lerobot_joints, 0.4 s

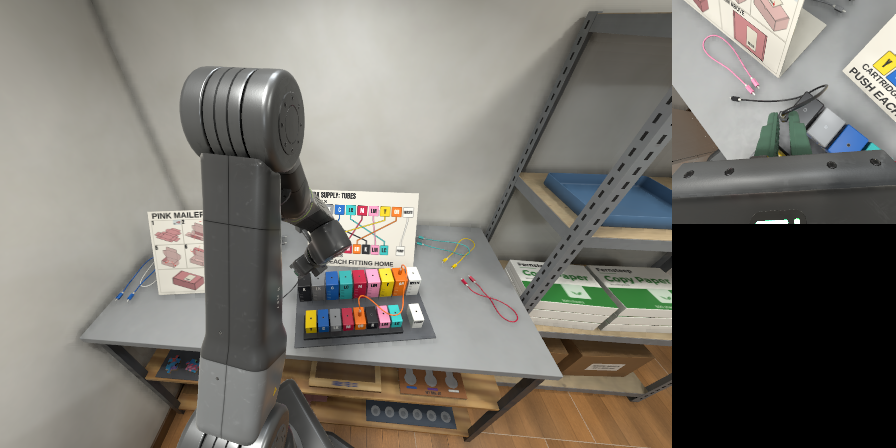R joints 51 34 101 50 41 -100, 387 -294 189, 54 14 -83, 20 -98 -3, 11. Torso joints 538. Base. Head -38 39. Camera -101 -54 791, 62 -48 -62, -61 -79 0
{"j1.pos": 51.2, "j2.pos": 34.2, "j3.pos": 101.3, "j4.pos": 50.4, "j5.pos": 41.0, "j6.pos": -100.4, "grip.pos": 10, "t1.pos": 538.0, "forward.pos": 0.0, "left.pos": 0.0, "turn_left.pos": 0.0, "pan.pos": -37.6, "tilt.pos": 38.5}

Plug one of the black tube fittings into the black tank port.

{"j1.pos": 53.2, "j2.pos": 44.5, "j3.pos": 96.6, "j4.pos": 58.4, "j5.pos": 37.7, "j6.pos": -112.1, "grip.pos": 0, "t1.pos": 538.1, "forward.pos": -0.1, "left.pos": 0.0, "turn_left.pos": 0.0, "pan.pos": -37.6, "tilt.pos": 38.5}
